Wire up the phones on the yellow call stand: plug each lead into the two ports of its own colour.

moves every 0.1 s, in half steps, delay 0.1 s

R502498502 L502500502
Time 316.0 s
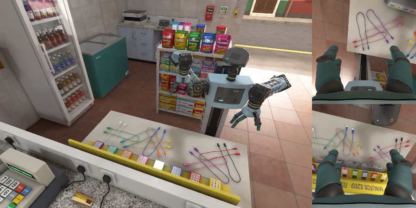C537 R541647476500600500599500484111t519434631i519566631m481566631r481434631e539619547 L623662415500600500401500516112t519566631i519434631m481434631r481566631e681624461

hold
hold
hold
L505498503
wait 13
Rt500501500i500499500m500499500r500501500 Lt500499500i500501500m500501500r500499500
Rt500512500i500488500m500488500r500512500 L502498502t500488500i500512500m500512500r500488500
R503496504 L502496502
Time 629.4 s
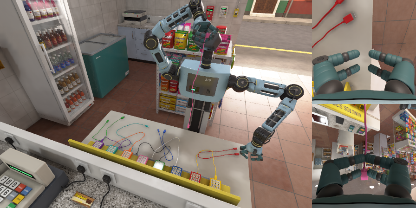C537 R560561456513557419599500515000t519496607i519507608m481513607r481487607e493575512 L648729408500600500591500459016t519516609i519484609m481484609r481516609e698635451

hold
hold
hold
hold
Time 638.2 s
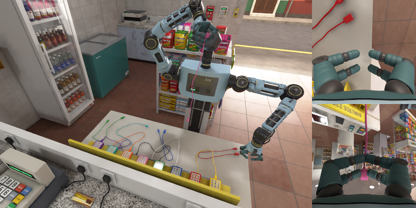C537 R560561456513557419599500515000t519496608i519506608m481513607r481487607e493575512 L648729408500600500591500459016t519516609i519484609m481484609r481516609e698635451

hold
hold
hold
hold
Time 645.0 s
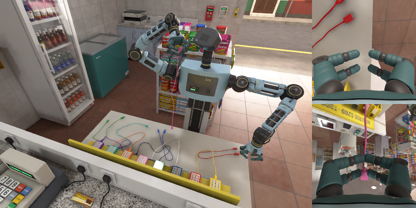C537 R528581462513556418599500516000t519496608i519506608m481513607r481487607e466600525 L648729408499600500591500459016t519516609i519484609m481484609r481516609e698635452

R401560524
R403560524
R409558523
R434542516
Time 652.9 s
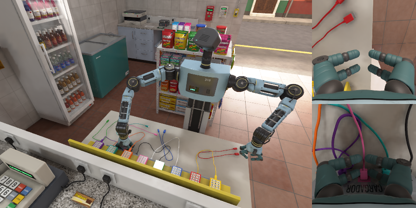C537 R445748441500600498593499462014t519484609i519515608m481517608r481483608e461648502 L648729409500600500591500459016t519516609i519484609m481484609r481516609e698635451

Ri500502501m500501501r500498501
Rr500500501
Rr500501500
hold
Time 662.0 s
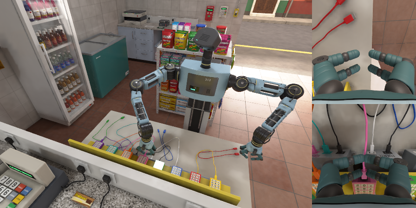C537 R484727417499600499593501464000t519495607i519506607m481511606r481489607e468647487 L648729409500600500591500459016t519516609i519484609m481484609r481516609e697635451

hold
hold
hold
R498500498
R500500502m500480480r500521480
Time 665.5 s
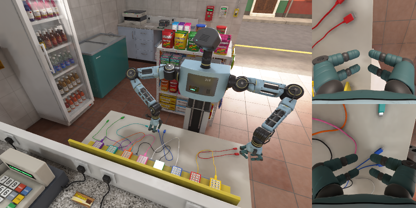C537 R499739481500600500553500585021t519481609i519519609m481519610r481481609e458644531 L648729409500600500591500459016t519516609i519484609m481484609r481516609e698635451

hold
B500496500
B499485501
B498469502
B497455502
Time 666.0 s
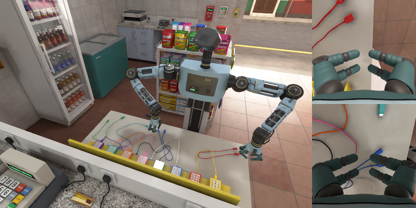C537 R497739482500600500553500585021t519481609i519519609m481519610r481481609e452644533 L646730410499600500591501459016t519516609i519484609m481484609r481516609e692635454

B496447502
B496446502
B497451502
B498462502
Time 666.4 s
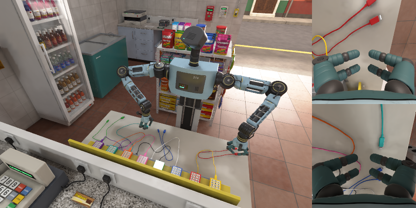C537 R476740492501600500553500585021t519481609i519519609m481519610r481481609e433644542 L625729421500600500591500459016t519516609i519484609m481484609r481516609e673635464

B499478501
hold
hold
hold
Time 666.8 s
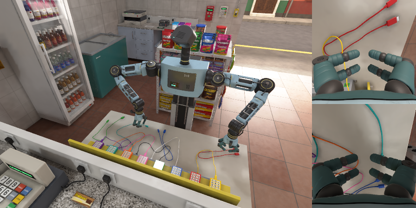C537 R469740494501600500553500585021t519481609i519519609m481519610r481481609e428645544 L618729424500600500591500459016t519516609i519484609m481484609r481516609e668634467

hold
hold
hold
hold
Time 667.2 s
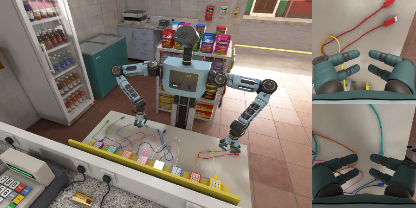C537 R470739494500600500553500585021t519481609i519519609m481519610r481481609e428644544 L619729423499600500591500460016t519516609i519484609m481484609r481516609e669635467

hold
hold
R508514511 L514508512500468500500t500505500i500495500m500496500r500504500
R513530524 L524514522500434500500
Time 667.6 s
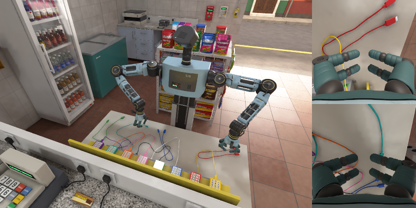C537 R470739494500600500553500585021t519481609i519519609m481519610r481481609e428645544 L619729423500600500592500460016t519516609i519484609m481484609r481516609e668634467

R521542547 L531520527500402500500t500504500m500496500
R528542566 L531522527500386500500
R529534568 L531522523500378500500
R523524557 L528520519500374500500
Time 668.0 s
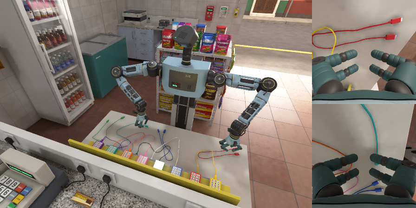C537 R473746501500600500553500585021t519481609i519519609m481519610r481481609e428647545 L624733427500600500599500511025t519521609i519479609m481480609r481520609e669632469

R513514536 L529520515500374500500
R508508521 L528520511500374500500
L532522508500374500500
L536526508500376500500
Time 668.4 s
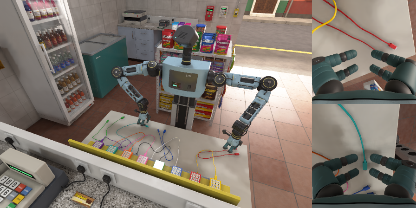C537 R476748507500600500553500585021t519481609i519519609m481519610r481481609e428648546 L628736429500600500568500573025t519521609i519479609m481480609r481520609e669631470

L545534510500382500500
L549544511500394500500
L545552512500426500500
L533552512500460500500
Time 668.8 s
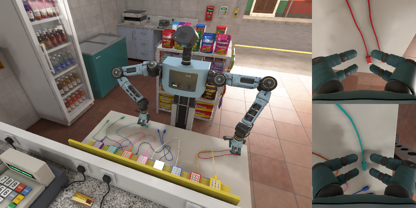C537 R476748507500600500553500585021t519481609i519519609m481519610r481481609e428648546 L634741430500600500516500599025t519521609i519479609m481480609r481520609e670631470

L518540509
L509524506
hold
L500502502
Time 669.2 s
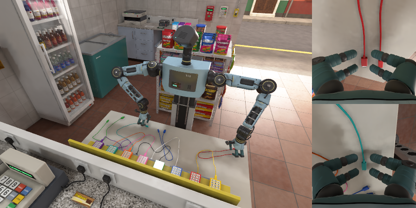C537 R476748507500600500553500585021t519481609i519519609m481519610r481481609e428648546 L639749431500600500499500600025t519521609i519479609m481480609r481520609e669634468

hold
hold
R500510502
R500522502500498502500
R498534502
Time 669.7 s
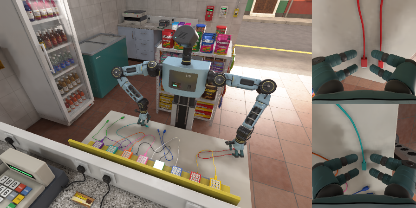C537 R476749507500600500553500585021t519481609i519519609m481519610r481481609e428648545 L639749431500600500499500600025t519521609i519479609m481480609r481520609e669634468

R498538502
R498534502500498500500
R500526502
hold
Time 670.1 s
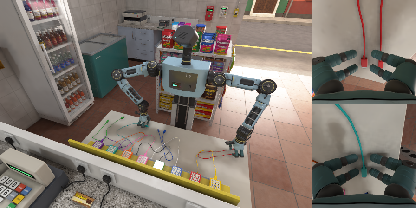C537 R476755507500600500552500586021t519481609i519519609m481519609r481481609e429651542 L639749431500600500499500600025t519521609i519479609m481480609r481520609e669634468

R500512502t500505500i500495500m500495500r500505500
Rr500504501
Rr500504501
Rt500504501i500496501m500496501r500504501
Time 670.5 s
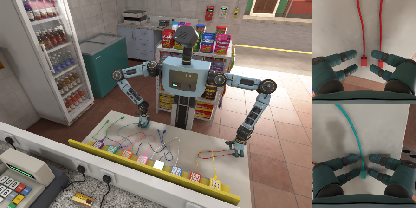C537 R476755507500600500551500586013t519485608i519515608m481515608r481485608e429651542 L639749432500600500499500600025t519521609i519479609m481480609r481520609e669634468

Rt500504501i500496501m500496501r500504501
Rt500504501m500501501r500499501
Rt500504501i500496501
R496508503500500500500t500504501i500496501
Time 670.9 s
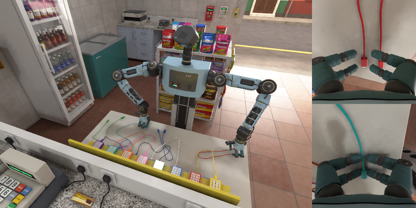C537 R476755507500600500551500586004t519490608i519511608m481513608r481487608e429651542 L639749431500600500499500600025t519521609i519479609m481480609r481520609e669634468

Rt500504502m500502502r500498502
Rt500504502i500497502
Rt500504501i500496501
Rt500504501
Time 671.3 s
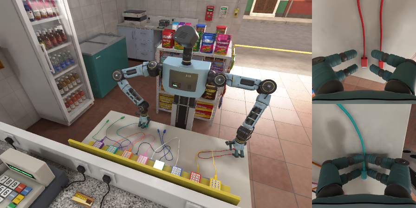C537 R476755507499600500551500586000t519494609i519508608m481514608r481486608e429651542 L639749431500600500499500600025t519521609i519479609m481480609r481520609e669634468

R499510504t500502498i500496497m500496498r500504498
Rt500509492i500486488m500486490r500514490
Rt500514486i500479478m500478480r500522480
Rt500515485i500478476m500478478r500522478
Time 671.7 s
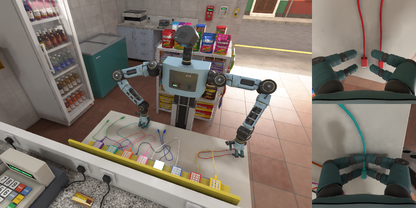C537 R476755507499600500551500586000t519496607i519507607m481512607r481488607e429651542 L639749431500600500499500600025t519521609i519479609m481480609r481520609e669634468

Ri500479478m500479480r500521480
Rt500514487i500479478
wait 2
R498478498500502500500
R494450491500506502500
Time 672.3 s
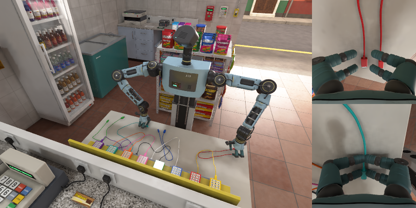C537 R476755507499600500552500586000t519496607i519506607m481511606r481489606e429651542 L639749431500600500499500600025t519521609i519479609m481480609r481520609e669634468

R484428458500522502500
R472420422500540502500
R456404394500562500500
R446382384500580500500
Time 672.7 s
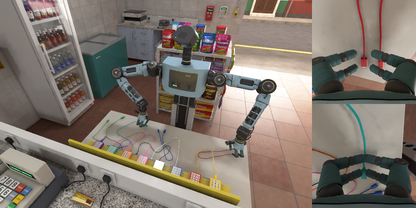C537 R472743497499600501566500575000t519496607i519506607m481511606r481489606e428647543 L639749432500600500499500600025t519521609i519479609m481480609r481520609e669634468

R442356393500594500500
R442344403500602500500
R429364399500606500500e494466481
R413402388500606500500e497474448
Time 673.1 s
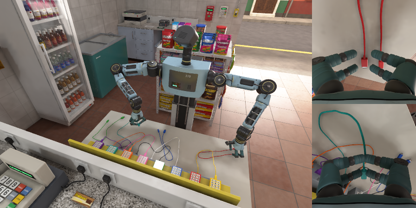C537 R462720480499600501595501530000t519496607i519506607m481511606r481489606e427641543 L639749431500600500499500600025t519521609i519479609m481480609r481520609e669634468

R397466370500602500500
R390522363500592500500
R397558368500574500500
R411566380498552502500
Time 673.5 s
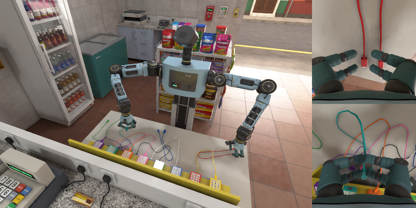C537 R445719459501600503597500477000t519496607i519506607m481511606r481489606e428641528 L638749431500600500499500600025t519521609i519479609m481480609r481520609e669634468

R434554404498530502500
R457538429
R476522458
R488512478
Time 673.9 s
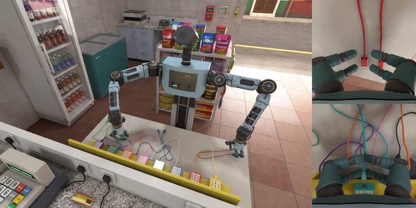C537 R436726445501600503594500465000t519496607i519506607m481511606r481489606e431645515 L639749431500600500499500600025t519521609i519479609m481480609r481520609e669634468

hold
hold
hold
hold
hold
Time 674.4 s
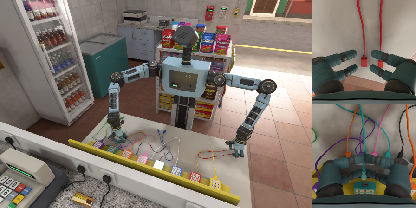C537 R436727443500600502594500465000t519496607i519506607m481511606r481489606e431646514 L639749431500600500499500600025t519521609i519479609m481480609r481520609e669634468

R501502496494500501500
R500504490492500501500
R496502480e504496489
R493502475
R491500475
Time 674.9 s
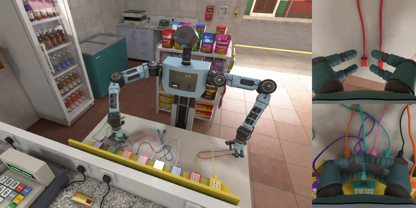C537 R435728441500600499594500465000t519496607i519506607m481511606r481489606e432645513 L639749431500600500499500600025t519521609i519479609m481480609r481520609e669634468

R492498479498500502500
R493498485
R494498487
R494498487
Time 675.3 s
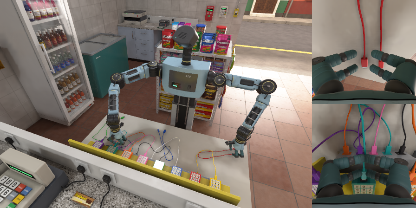C537 R434727438499600499594500465000t519496607i519506607m481511606r481489606e433646510 L639749431500600500499500600025t519521609i519479609m481480609r481520609e669634468

R493500485
hold
hold
hold
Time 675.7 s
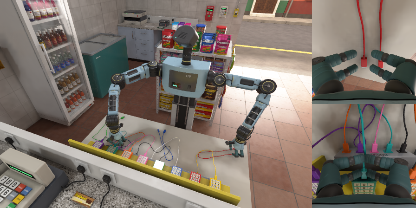C537 R434727436499600499594500465000t519496607i519506607m481511607r481489606e434646509 L639749432500600500499500600025t519521609i519479609m481480609r481520609e669634468

hold
hold
R498500498
R500500502m500480480
Rt500509492i500485486m500484487r500516487
